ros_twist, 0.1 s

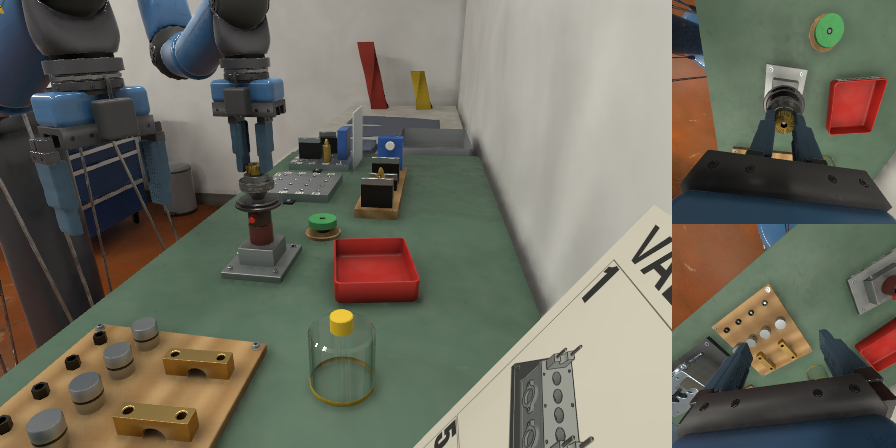R 349 -333 181, 3 -1 -100, 40 92 0, 94. L 419 -109 174, 0 0 -100, 100 -6 0, 26. Camera 672 -726 340, -19 91 -38, 98 19 -2

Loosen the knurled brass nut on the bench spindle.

right_twist: {linear: {x: 0.000, y: 0.000, z: 0.000}, angular: {x: 0.00, y: 0.00, z: 0.00}}
right_gripper: {position: 0.094}
left_twist: {linear: {x: 0.000, y: 0.000, z: 0.000}, angular: {x: 0.00, y: 0.00, z: 2.28}}
left_gripper: {position: 0.016}
